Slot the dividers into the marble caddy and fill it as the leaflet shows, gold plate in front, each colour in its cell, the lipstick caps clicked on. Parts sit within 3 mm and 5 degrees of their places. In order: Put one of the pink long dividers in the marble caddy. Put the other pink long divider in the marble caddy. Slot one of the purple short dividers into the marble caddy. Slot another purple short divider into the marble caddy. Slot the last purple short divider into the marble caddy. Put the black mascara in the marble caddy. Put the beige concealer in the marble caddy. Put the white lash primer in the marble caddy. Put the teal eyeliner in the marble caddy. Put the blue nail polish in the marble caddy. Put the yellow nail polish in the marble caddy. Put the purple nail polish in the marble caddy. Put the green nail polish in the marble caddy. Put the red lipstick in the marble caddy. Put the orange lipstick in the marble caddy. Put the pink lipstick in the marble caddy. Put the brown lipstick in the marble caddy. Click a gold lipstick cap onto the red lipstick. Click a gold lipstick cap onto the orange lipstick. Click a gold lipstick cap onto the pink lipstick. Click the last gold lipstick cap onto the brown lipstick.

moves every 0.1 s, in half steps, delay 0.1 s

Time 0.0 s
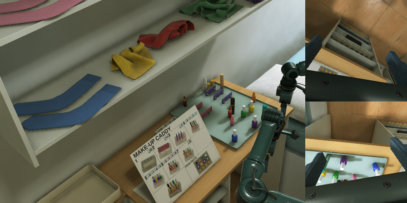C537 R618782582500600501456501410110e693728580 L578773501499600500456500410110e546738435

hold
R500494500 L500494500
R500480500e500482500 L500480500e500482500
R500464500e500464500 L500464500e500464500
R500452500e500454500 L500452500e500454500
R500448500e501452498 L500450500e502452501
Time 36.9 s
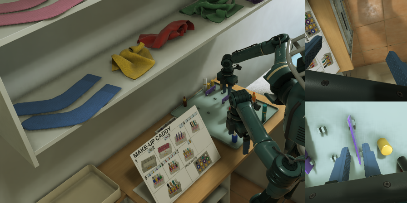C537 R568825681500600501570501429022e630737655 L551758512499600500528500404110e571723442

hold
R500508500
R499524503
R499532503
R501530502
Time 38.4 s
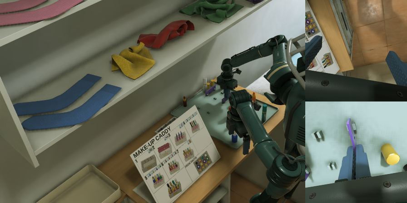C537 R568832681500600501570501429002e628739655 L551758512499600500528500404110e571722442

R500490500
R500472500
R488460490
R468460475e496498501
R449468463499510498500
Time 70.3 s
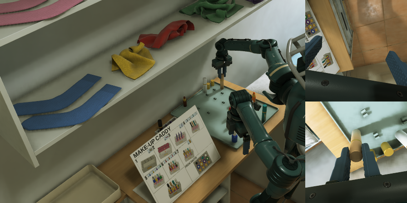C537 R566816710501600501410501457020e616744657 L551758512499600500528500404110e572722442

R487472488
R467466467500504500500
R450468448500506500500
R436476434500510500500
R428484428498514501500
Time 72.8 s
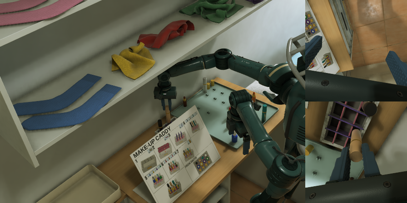C537 R478802625500600500401500517020e551739632 L551758512499600500528500404110e571722442

R490514491
hold
R500500500
hold
hold
R500506500
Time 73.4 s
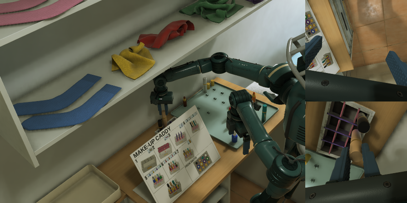C537 R476804623500600501401500517020e550740631 L551758512499600500528500404110e571722442

R500514500
R500520500
R500522500
R500530500
R500536500
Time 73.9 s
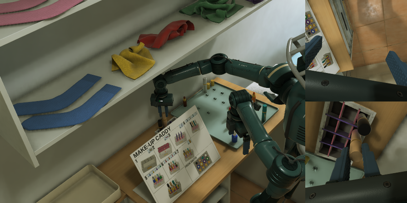C537 R476809623500600501401500516020e550742630 L551758512499600500528500404110e571722442

R500530500
R500518500
R500508500
R500504500
hold
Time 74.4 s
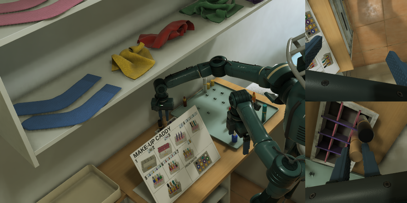C537 R476814623500600501401500516020e549744629 L551758512499600500528500404110e571722442

hold
R500502500500500500511
hold
hold
hold
R500488500
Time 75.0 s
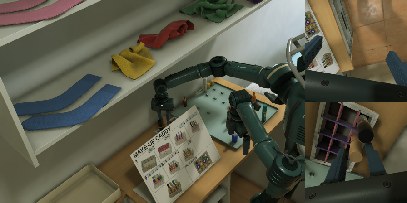C537 R476814623500600501401500516031e549744629 L551758512499600500528500404110e571722442

R500468500
R505456509
R516456522
R533464545502494499500
R552476568503484501500
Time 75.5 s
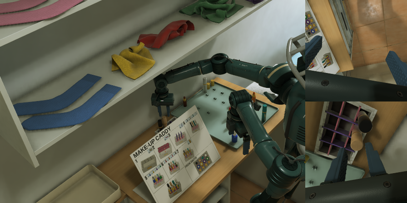C537 R479806626500600501401500516031e554741634 L551758512499600500528500404110e571722442

R564486583503474501509e568488561
R568492590503468501500
R566496591503466501500
R568498590504466499500
R568498590504466499500
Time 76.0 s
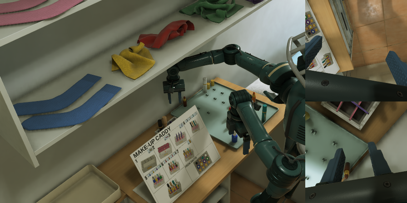C537 R498803651498600504401499487040e573739649 L551758512499600500528500404110e571722441

R568500590504464501500
R569500592503464501500e569504526
R566500591503466501500e565506521
R566498591504466501500e560506515
R566498591504466501500e556504514
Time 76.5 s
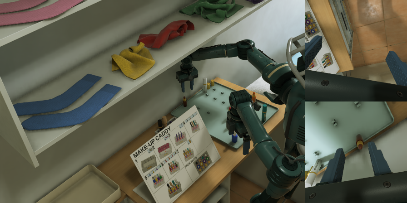C537 R516802675496600506410499456040e591740655 L551758512499600500528500404110e571722442

R568500590504466501500e552504509 Le499502498
R568502590504464501500e545504507
R565508587503468501500
R564514585503474501500
R553518570503482501500
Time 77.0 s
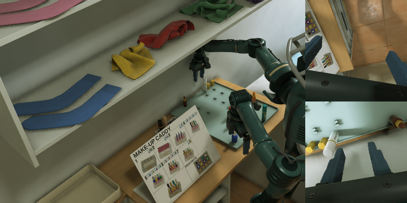C537 R533803696493600507426500433040e602740657 L551758512499600500528500404110e571722442

R533524545502492499500
R516522522
R505510509
hold
hold
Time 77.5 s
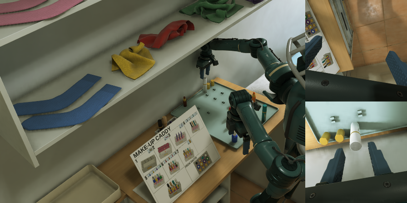C537 R539808705493600507430500429040e603741657 L551758512499600500528500404110e571722442

hold
R498520501
R498536501
R498540501
R500532500
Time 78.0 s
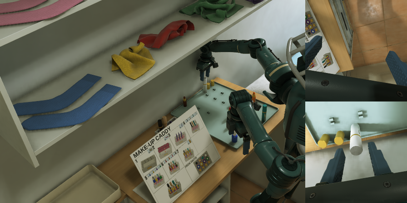C537 R539814705493600507430501429040e601741657 L551758512499600500528500404110e571722442

R500518500
hold
R500500500
R500500500500500500460
R500500500
hold
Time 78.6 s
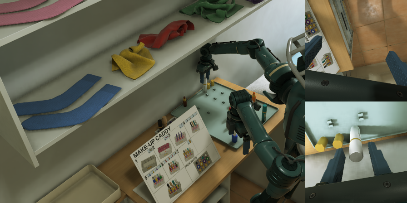C537 R539816705493599507430500429035e600741657 L551758512499600500528500404110e571722442

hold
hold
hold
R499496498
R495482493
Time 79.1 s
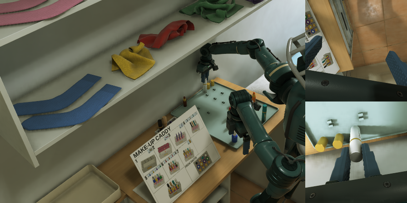C537 R539815705493599507430501429021e600741657 L551758512499600500528500404110e571722442

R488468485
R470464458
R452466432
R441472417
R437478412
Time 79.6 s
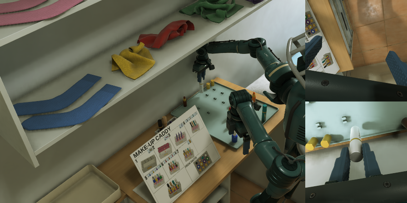C537 R530807692493599508429501429021e601740657 L551758512499600500528500404110e571722442

R435484408
R435486408
R436488410
R436486410
R435486408
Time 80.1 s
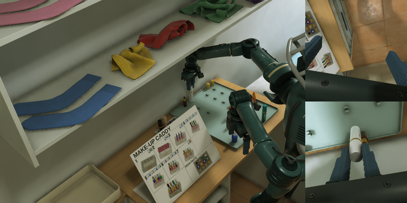C537 R512803668493599508429501429021e590739655 L551758512499600500528500404110e571722442

R435486408
R435490408
R436492410
R437496414e433494467 Le500502500
R443504418
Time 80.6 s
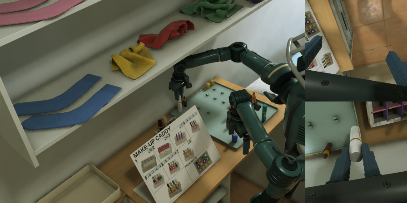C537 R493801642493599508429501429021e573739648 L551758512499600500528500404110e571723442

R458512441
R477522466
R489514487
hold
hold
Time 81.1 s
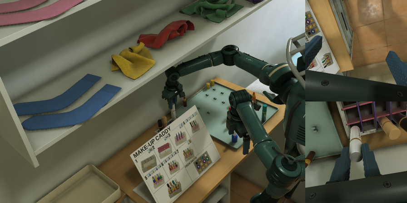C537 R488804635493599508429500429021e565739644 L551758512499600500528500404110e571723442

R500500500
R500502500
R500508500
R502514499
R502518499
R500522500
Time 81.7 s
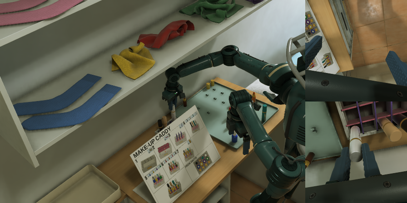C537 R488807635493599508430500429021e565740644 L551758512499600500528500404110e571723442

R500530500
R500536500
R500530500
R500520500
R500510500
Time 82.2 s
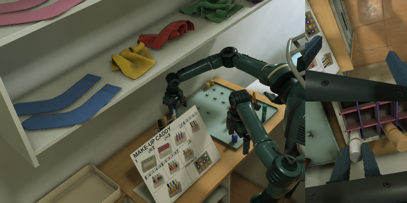C537 R488814635493599508430500429021e564741643 L551758512499600500528500404110e571723442

hold
hold
R500502500499500498511
hold
hold
hold
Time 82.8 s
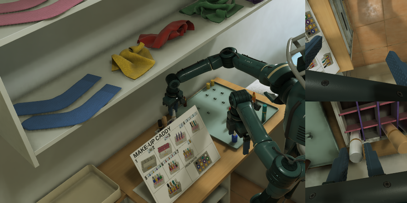C537 R488815635493600507430501429032e564741643 L551758512499600500528500404110e571723442

R500488500
R500470500
R506454504
R518446508
R540448516498502501500
